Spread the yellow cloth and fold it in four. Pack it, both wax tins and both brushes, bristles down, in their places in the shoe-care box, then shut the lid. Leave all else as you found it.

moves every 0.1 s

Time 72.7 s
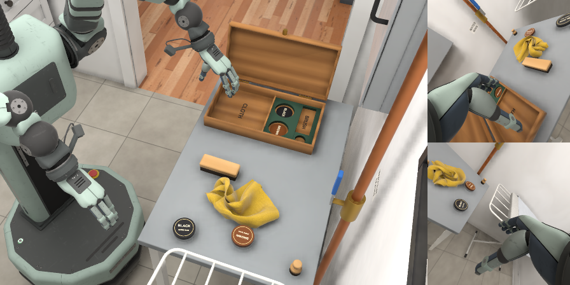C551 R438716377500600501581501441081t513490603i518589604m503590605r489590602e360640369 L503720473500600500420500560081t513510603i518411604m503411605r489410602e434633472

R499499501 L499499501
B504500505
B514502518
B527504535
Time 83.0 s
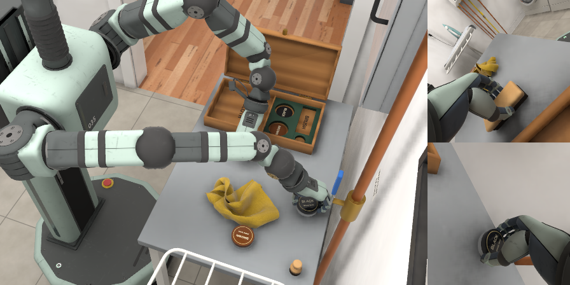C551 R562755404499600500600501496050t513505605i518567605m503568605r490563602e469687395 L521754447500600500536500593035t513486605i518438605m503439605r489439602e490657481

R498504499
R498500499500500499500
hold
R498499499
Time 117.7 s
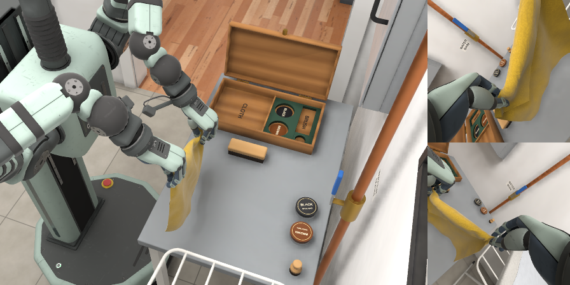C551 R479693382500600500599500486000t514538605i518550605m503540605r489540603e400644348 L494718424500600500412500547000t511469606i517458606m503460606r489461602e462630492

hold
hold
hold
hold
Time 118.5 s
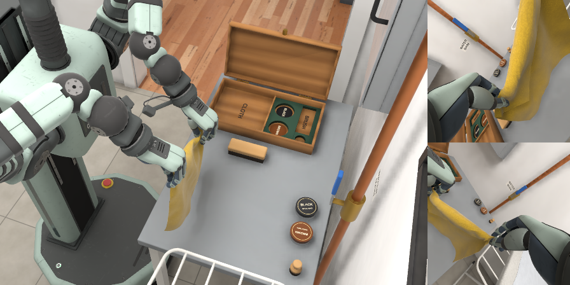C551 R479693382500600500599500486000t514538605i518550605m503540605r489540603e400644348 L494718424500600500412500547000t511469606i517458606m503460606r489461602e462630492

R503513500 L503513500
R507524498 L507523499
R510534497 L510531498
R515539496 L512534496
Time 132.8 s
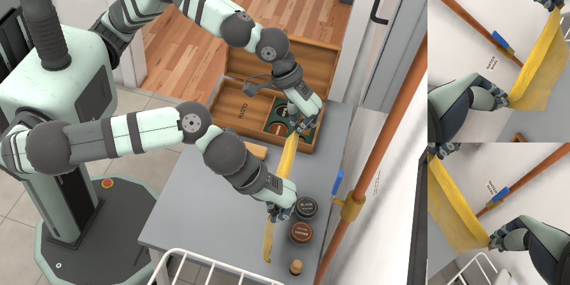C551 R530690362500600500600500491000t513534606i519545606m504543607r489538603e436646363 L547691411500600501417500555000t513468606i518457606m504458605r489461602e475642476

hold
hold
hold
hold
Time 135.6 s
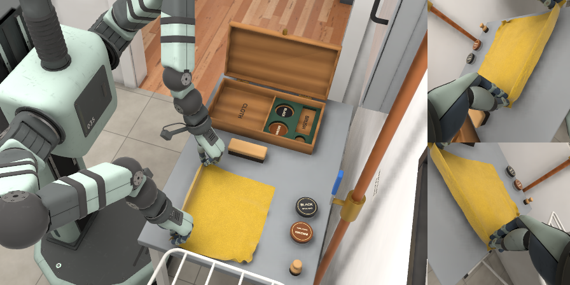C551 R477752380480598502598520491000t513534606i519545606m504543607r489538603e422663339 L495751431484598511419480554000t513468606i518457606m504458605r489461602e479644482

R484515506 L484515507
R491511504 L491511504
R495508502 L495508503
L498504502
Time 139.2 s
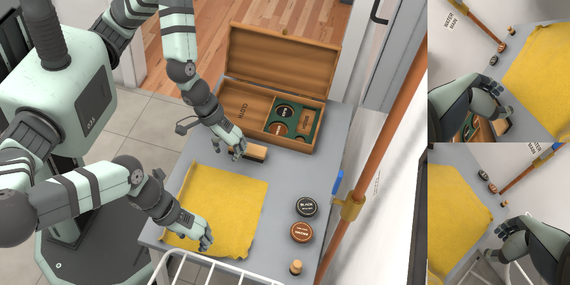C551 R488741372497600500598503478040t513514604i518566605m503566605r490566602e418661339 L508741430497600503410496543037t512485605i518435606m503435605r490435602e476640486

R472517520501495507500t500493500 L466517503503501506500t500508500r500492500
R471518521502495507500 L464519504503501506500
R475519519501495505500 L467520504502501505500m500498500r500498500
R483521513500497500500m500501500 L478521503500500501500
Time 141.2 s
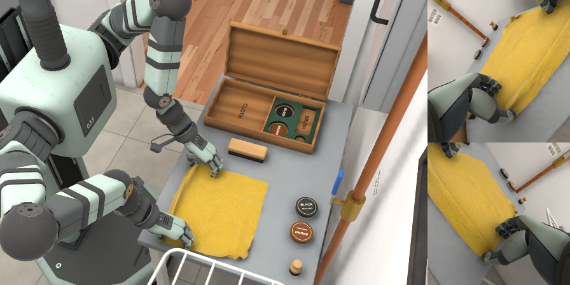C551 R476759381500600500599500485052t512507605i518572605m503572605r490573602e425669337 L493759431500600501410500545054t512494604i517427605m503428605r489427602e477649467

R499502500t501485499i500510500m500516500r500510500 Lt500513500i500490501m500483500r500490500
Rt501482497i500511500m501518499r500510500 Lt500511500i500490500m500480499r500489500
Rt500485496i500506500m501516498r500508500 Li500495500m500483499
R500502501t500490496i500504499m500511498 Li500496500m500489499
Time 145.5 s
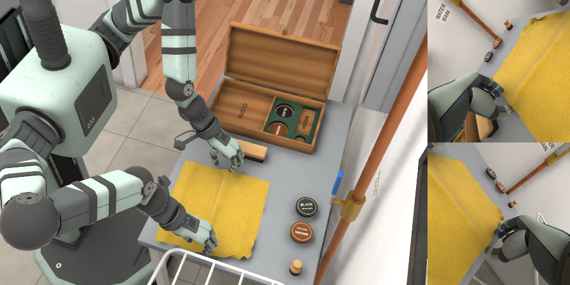C551 R492752375499600501598501481025t513523604i518559604m504563605r490560602e426665340 L508751428500600500408499539029t512482605i518441606m503440605r489439602e479646476

R502510502500499500500t500500501i500497500m500495500r500498500 L498509498500499500500t501486497i500508498m500505499
R501512503t500504499i500498500m500499500 L499512500t500499500i501500500m500501500
R501514502500499499500t502520494i500489498m500495499 L499515500500499500500i500498501
R500514501t500501500i500500501m499500500 L499514500
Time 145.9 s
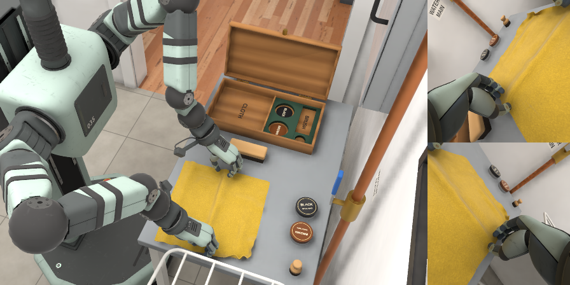C551 R493757375499600501598501482011t514532602i518553604m504558604r490559602e428668340 L508757427499600501407499538024t512478604i518442605m503442605r489441602e481649472

R500512500t499492502m500499501 L499512500
R499507501i500506501m500501501 L499507501
hold
Ri500503500
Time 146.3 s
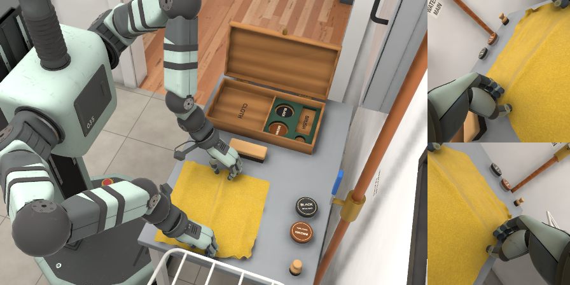C551 R493759375500600501598500482022t512523604i518557605m503558605r490559602e429670339 L508759427500600500407500537026t512480604i518442605m503442605r489441602e482651470

Rt500496500i500503500
hold
Rt500500501i500500501m500499500r500498500 Lt500498500i500502500m500502500r500502500
Rt500503500i500496500m500496500r500494500 Lt500495500i500506500m500505500r500506500
Rt500504500
Rt500505500i500494500m500495500r500494500 Lt500495500i500506500m500505500r500506500
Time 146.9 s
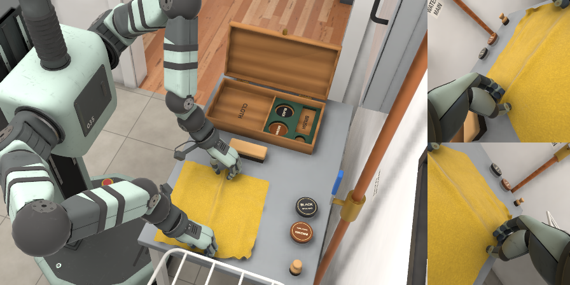C551 R493759375500600501598500482020t512523604i518556605m503555605r490554602e429670339 L508759427500600500407500537018t512476605i518445606m503446605r489446603e482651470

R499502501499500501500m500495500r500494500 Lt500496500i500506500m500505500r500506500
Rt500504500i500495500r500494500 Lt500496500i500506500m500505500r500506500
Rt500505500i500494500m500495500r500494500 Lt500495500i500507500m500505500r500506500
Rt501505500i500494500m500495500r500494500 Lt500495500i500507500m500505500r500506500
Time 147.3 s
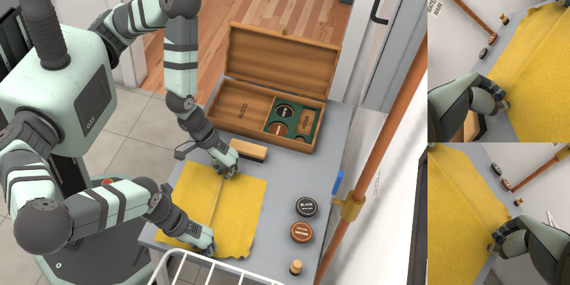C551 R493759375499600500598501482011t512527605i518550606m503550605r490547603e430669340 L508759427500600500407500537008t512472605i518452606m503451605r489453603e482651470

R498502501t501506500i500494500m500495500r500494500 Lt500495500i500507499m500505500r500506499
Rt500507500i500494500m500495500r500494499 Lt500495500i500508498m500505500r500506499
Rt500508499i500494499m500495500r500494499 Lt500494500m500505500r500506500
Rt500509499i500493498m500495500 Lt500493499m500506499
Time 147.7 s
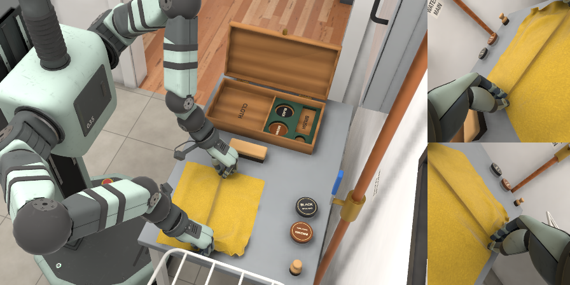C551 R493759375499600500598501482001t512531606i518544606m503544606r489540602e430669340 L508759427500600500407500537000t512469606i518457606m503456606r489460602e482651470

Rt500509499i500494498m500495500r500498500 Lt500496499i500503499m500505499r500502500
Rt500505498i500498499m500499499 Lt501490497i499506498m501504498
Rt501510496i499495498m500497498 Lt501485496i499509497m501504498
Rt501515495i499492497m500496498 Lt501484495m501505498
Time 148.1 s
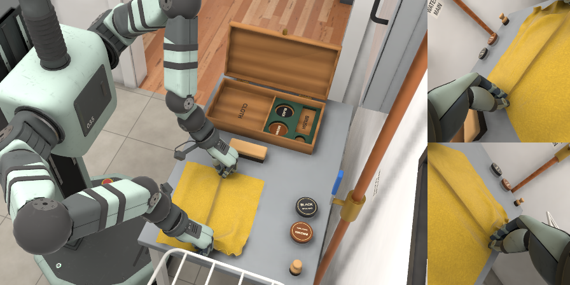C551 R493759375499600500598501482000t512532605i518543606m503542605r489538602e430669340 L508759427500600500407500537000t512469606i518458606m503457606r489462602e482651470

R499501501 L499501501
R499497501i499492497 L499497501i498509496
R499491501m501496498 L499491501
R499477501t501514495 L500478501t501484495m500506497
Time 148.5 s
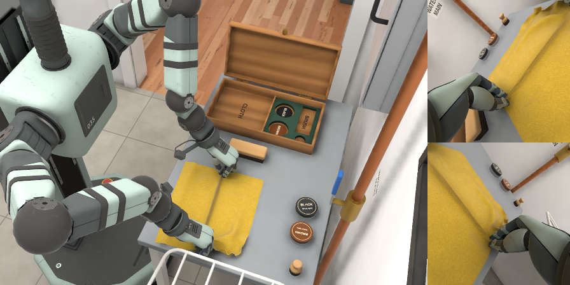C551 R493758375499600500598501482000t513533605i519543606m503542606r489538602e429668340 L508758427499600501407499537000t513468606i518458606m503457607r489462602e481650471

R499464501500501500500 L501465501500501500500
R499455502500502500500 L502455501500502500500
R500451502500503500500e483478505 L503452500500503500500e486477529
R501450501 L505451500
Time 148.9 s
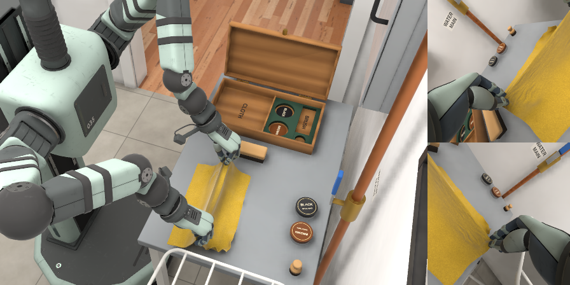C551 R493741375499600500598501479000t513533605i519543606m503542606r489538602e423659342 L509740427500600501408499540000t513467606i518457606m503458606r489462602e475640481

R502454500500502500500 L506455499500502500500
R505467499500502500500 L509467497500502500500
R509485497500502500500 L512485496
R518506494 L519507494
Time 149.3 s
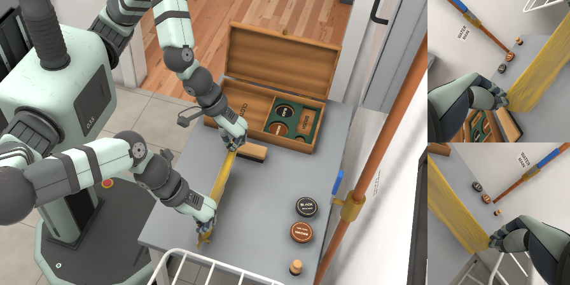C551 R495727375499600500597501477000t513533605i518543606m503542606r489538602e419653345 L513726425500600501409499542000t513467606i518457606m503458606r489462602e471636487

R525523491 L525524492500501500500
R530533489 L530532490
R531535489 L531534490
R530533490 L531533490499500500500
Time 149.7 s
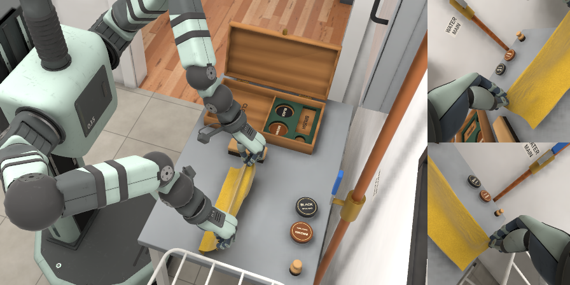C551 R507739370498600501597502477000t513533605i518543606m503542606r489538602e430659345 L525739421499600501410499543000t513467606i518457606m503458606r489462602e480645481

R529530490 L529531490
R528528490499500499500 L529528491
R527526490 L527526492
R524523491 L524522492
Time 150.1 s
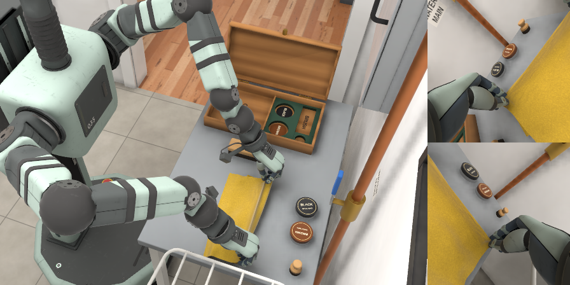C551 R520752366499600500597501476000t513533605i519543606m503542606r489538602e440668348 L538751417499600500410499543000t513467606i518457606m503459606r489462602e488657474

R520518493e517520505 L521518494
R514512496 L514512496
R508507498 L508507498
R503502499 L504503499
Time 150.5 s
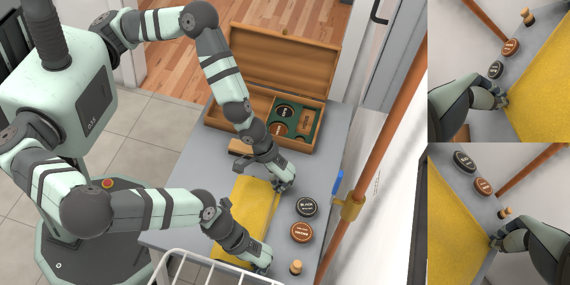C551 R527758364499600500597501476000t513533605i518543606m503542606r489538602e445673350 L544757414499600500410499543000t513467606i518457606m503459606r489462602e491664471

R500500500
hold
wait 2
Lt501486495
Rt501508497i499497499m500501499r499505501 L499499502t501492497i500505498m501499499r500495501
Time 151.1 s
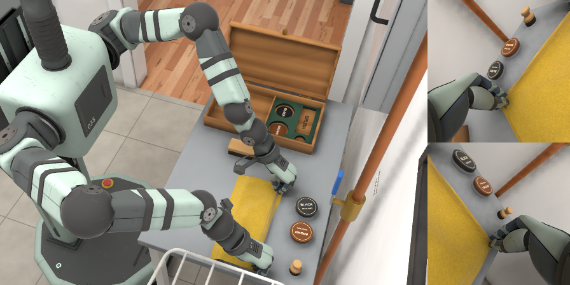C551 R527758363499600500597501476000t513533605i518543606m503542606r489538602e445674350 L545758414499600500409499543000t513467606i518457606m503459606r489462602e491665471

Rt500495499i499508501m500510500r499514501 L499498502t500504499i500493500m500489500r499486501
R499498501t500486499i499511499m500513500r499519500 Lt500513499i500484501m500485500r498478502
Rt500484500i499517500m500516500r501518500 Lt500515499i499483499m500488499r500486500
Rt500488500i500513499r501510499 Lm500489500r501493499
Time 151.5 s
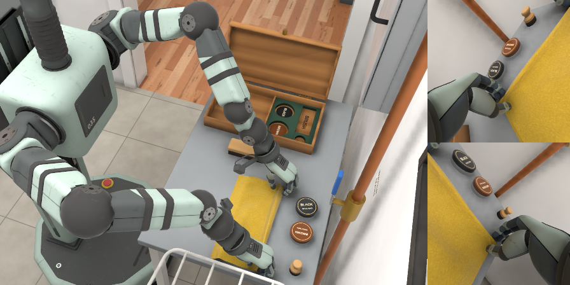C551 R527758363499600500597501476023t513521605i517557606m503557605r489558603e445673350 L545757414499600500409499542023t513479605i518442605m503445605r488443603e491665471

Ri500507500r501505500 Li500495499r502496498
Lt500502500r501496499
Rr500501500 Lm500499500
hold
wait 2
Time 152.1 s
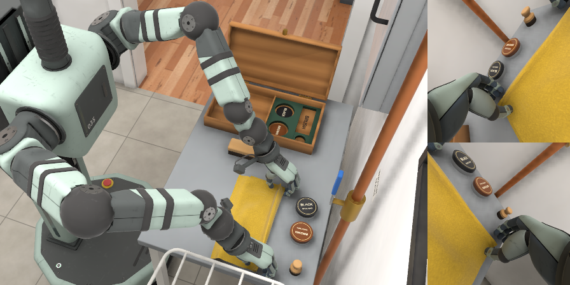C551 R527758363499600500597501476030t513518605i517561606m503561605r489561602e445673350 L545757414499600500409499542030t513482604i518439605m503439605r490439602e491665471

R500498500 L499498500
hold
R499497501 L500498501
R500496500501500502500 L502496502501500502500
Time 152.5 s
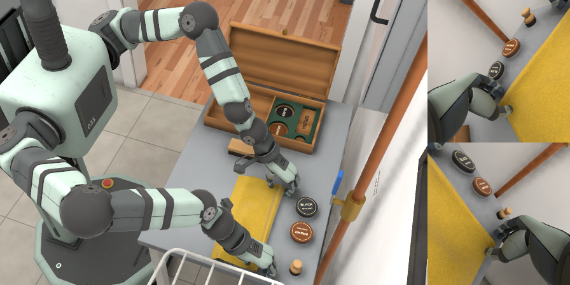C551 R527757363499600501597501476030t513518605i517561606m503561605r489561602e445673350 L545757414499600500410499543030t513482604i518439605m503439605r490439602e491665471

R503493497502500505500 L504493502502500505500
R504485495503499509500 L506488502503501508500
R501477494503499512500 L507482501503502510500
R489470497503496510500 L503479499503507510500
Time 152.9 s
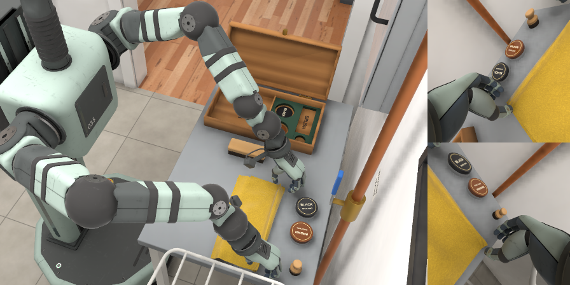C551 R527750361485599505596515478030t513518605i517561606m503561605r489561602e447671353 L548751414487599505411486544030t513482604i518439605m503439605r490439602e491665471

R476466500502493507500 L496481496501513507500
R461465502501490504500 L489486492499520503500
R452465504500488502500 L484491489497525500500
R448465505500487501500e454482479 L482495488497528499500
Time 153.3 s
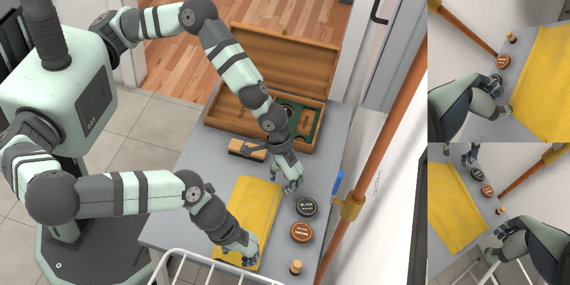C551 R511736362480598503598520493030t513518605i517561606m503561605r489561602e435660348 L543746411485599508430484570030t513482604i518439605m503439605r490439602e491662473

R448465505500486501500e453486481 L482496487496529498500
R449467505500486501500e454489484 L482496487495529498500
R453469505499488501500e457492488 L482496488495529499500
R463476504500490500500e467496492 L482496488496529499500
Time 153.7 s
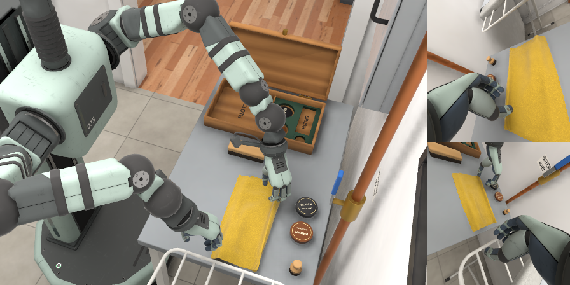C551 R490722363480598498597520511030t513518605i517561606m503561605r489561602e414655341 L536745405492599507465490593030t513482604i518439605m503439605r490439602e492662475

R475483503500493500500e479498496 L482495488496529498500
R487491502 L482496488496529498500
L483496488496529499500
R500499501500500501500 L484496489496528499500
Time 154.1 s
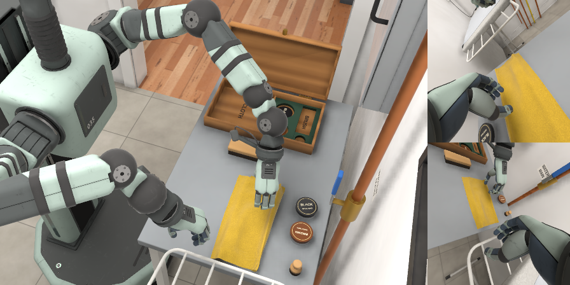C551 R486719363480598497597520516030t513518605i517561606m503561605r489561602e407655340 L529743399497600504507496600030t513482604i518439605m503439605r490439602e493665474

R500500501 L484496490496526499500
L487496492497520499500
L491497495498513499500
L495498498499507500500
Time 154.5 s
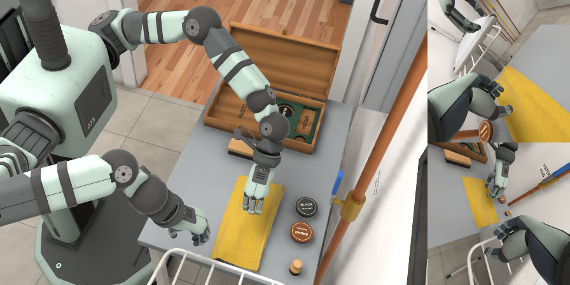C551 R486719363479598497596521516030t513518605i517561606m503561605r489561602e408655340 L524742396500600501533499595030t513482604i518439605m503439605r490439602e493668471

hold
hold
hold
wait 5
R500498502
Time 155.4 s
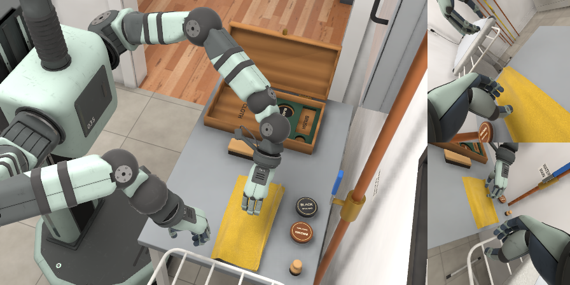C551 R486719363479598497597521516030t513518605i517561606m503561605r489561602e408655340 L524742396499600501533500594030t513482604i518439605m503439605r490439602e493669471

hold
hold
hold
L502500504499494500500t500497500i500502500m500503500r500503500
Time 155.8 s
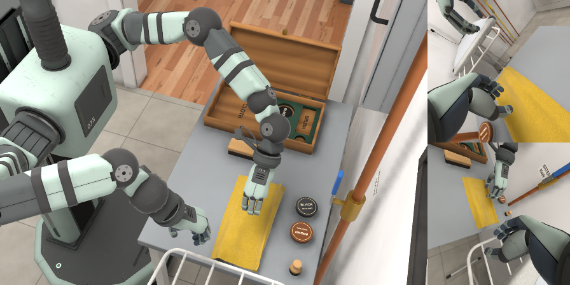C551 R486719363479598497597521516030t513518605i517561606m503561605r489561602e408655340 L524742396499600501533500595030t513482604i518439605m503440605r490439602e493669471

L506501508499487499500t500496500i500501500m500501500
L510502512500479499500t501484497i499508499m500504499
L513503515500473500500t500499500i500501500m500501500
L514504516500470500500t500494499i500503500m500503500
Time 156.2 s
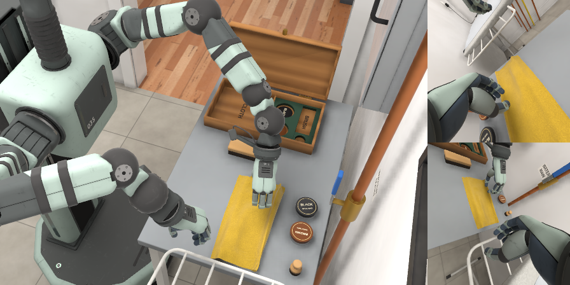C551 R486719363479598497597521516030t513518605i517561606m503561605r489561602e408655340 L529743400499600500500500600018t513474604i518443605m503443605r490442602e493664476

L514504515500470499500t499506501i500498500m500500501e499491511
L515503515501470499500i500499500e499493508
L515503516501470500500t500505501m500499500
L515503516500470499500
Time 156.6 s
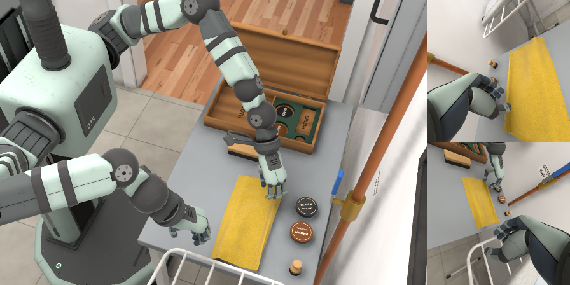C551 R486719363479598497597521516030t513518605i517561606m503561605r489561602e408654340 L536745406499600501457499590023t512478604i518442605m503443605r490442602e492660480

L514504515500470499500
L514503515500470499500
L514503515500470499500
L514505514500472499500
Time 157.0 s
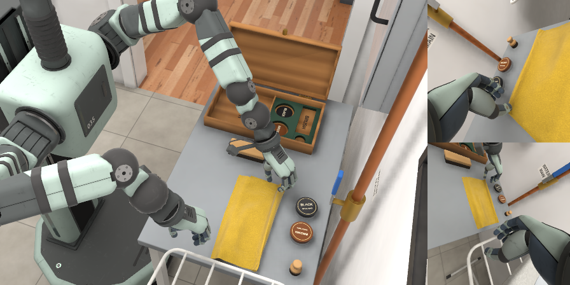C551 R486719363479598497597521516030t513518605i517561606m503561605r489561602e408654340 L542747412500600500423500564024t513479605i518442605m503442605r490442602e490658478

L512508513500476500500
L507514509500485500500
L503519505500493500500
L500519502501497500500
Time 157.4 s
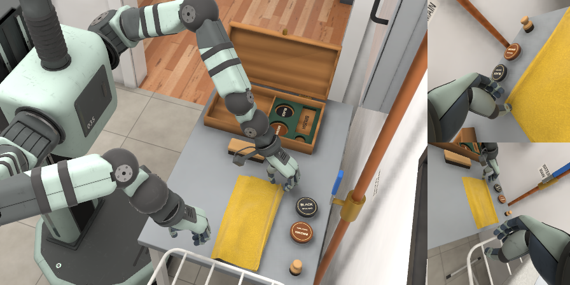C551 R486719363479598497597521516030t513518605i517561606m503561605r489561602e408654340 L545754415499600500412499547024t513479605i518442605m503442605r490442602e491662475

L500514501
L499507501
hold
hold
hold
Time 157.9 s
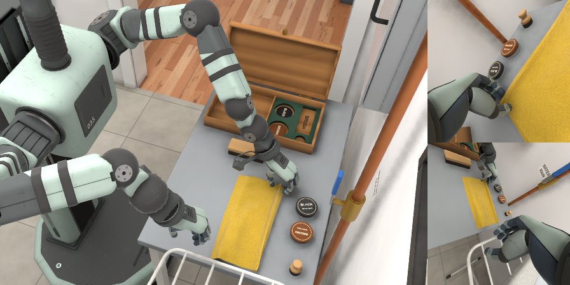C551 R486719363479598497597521516030t513518605i517561606m503561605r489561602e408654340 L545757415499600501412499547024t513479605i518442605m503442605r490442602e492664473

hold
Lt500496500i500502501m500504500r500503500
Lt500494500i500503501m500505500r500505500
Li500504500m500505500r500505500
Lt500495500i500506500m500505500r500505500
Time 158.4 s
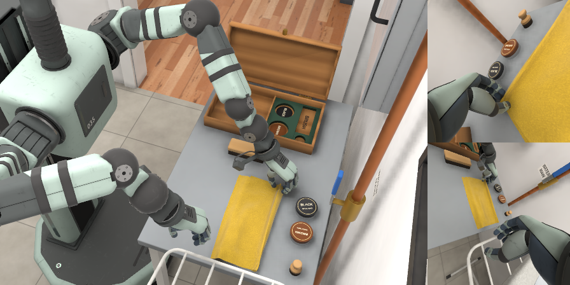C551 R486719363479598497597521516030t513518605i517561606m503561605r489561602e408654340 L545757415499600501412499547014t513474605i518446605m503447605r490447602e492664473

Lt500495500i500506500m500505500r500505500
Lt500495500i500506500m500505500r500505500
Lt500495500i500506500m500505500r500505500
Lt500495500i500506500m500505500r500505500
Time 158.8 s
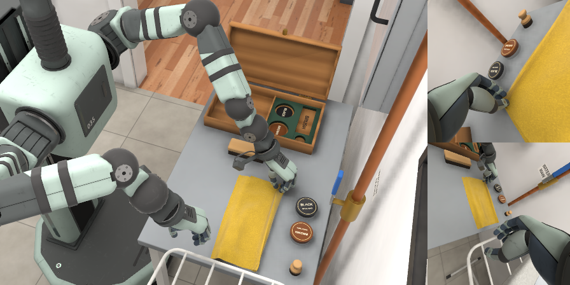C551 R486719363479598497597521516030t513518605i517561606m503561605r489561602e408654340 L545756415499600501412499547002t513468605i518453606m503454606r490453602e492664473

Lt500495500i500506500m500506500r500505500
Lt500495500i500507499m500506500r500505500
L501499501t500494500i500507498m500506500r500505500
L504499500t500493499i500504499m500502499r500505500
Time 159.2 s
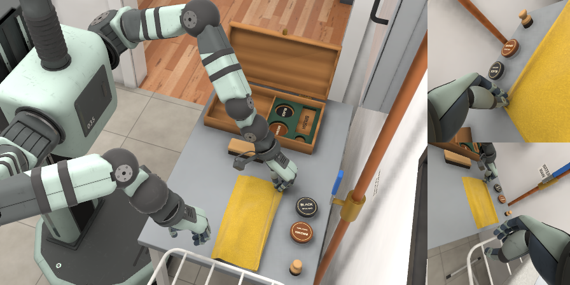C551 R486719363479598497597521516030t513518605i517561606m503561605r489561602e408654340 L545756415499600501412499547000t512468606i518457606m503459607r490459603e492664473

L507499498t501489497i499506498m501503498
L510499497t501483494i498510496m501506497
L512499497t501483495
L512500497
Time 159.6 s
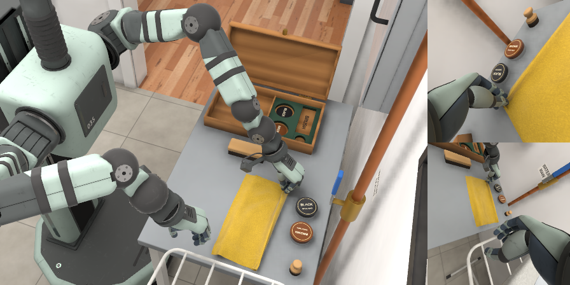C551 R486719363479598497597521516030t513518605i517561606m503561605r489561602e408654340 L550756413499600501412499547000t512466606i517456606m503459606r490461602e493667472

L510502497
L508502498
L504501500
L501500501
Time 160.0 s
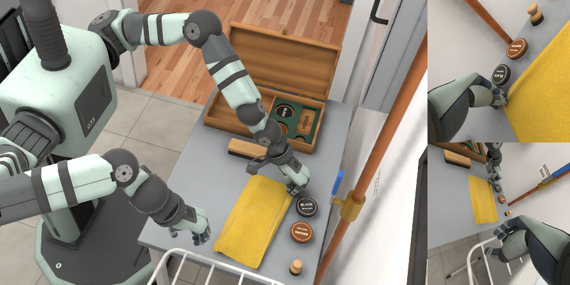C551 R486719363479598497597521516030t513518605i517561606m503561605r489561602e408654340 L553757412499600501412499547000t512466606i517456606m503459606r490461602e493670470

hold
hold
hold
L500499501
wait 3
Lt502487496i500509497m501504498r499498500
L499499501t501500499i501498500m500493500r499493500
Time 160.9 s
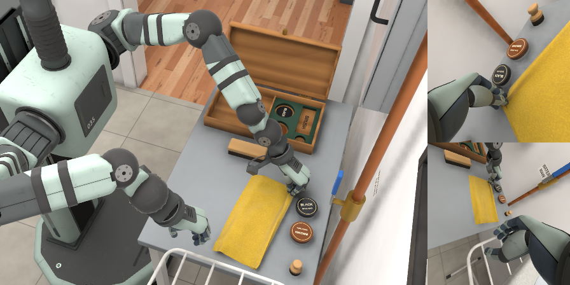C551 R486719363479598497597521516030t513518605i517561606m503561605r489561602e408654340 L553757412499600501412499547000t512466606i517456606m503459607r489461602e493670470

Lt501514499i501486500m500480501r499479501
Lt501517498i500481499m500480499r500480501
Lt500517499i500482499r501487500
Li500490499m500493498r501492499
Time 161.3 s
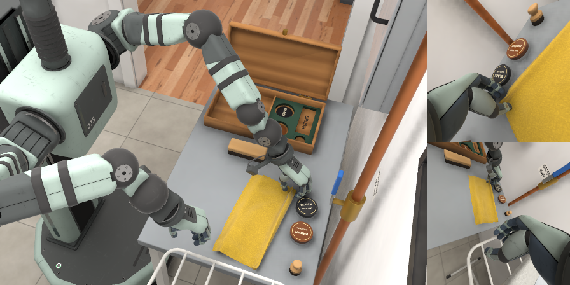C551 R486719363479598497597521516030t513518605i517561606m503561605r489561602e408654340 L553757412499600501412499547028t513480605i518440606m503440606r489441603e493670470

Lt500504500
Lm500499500
hold
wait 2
L499498501
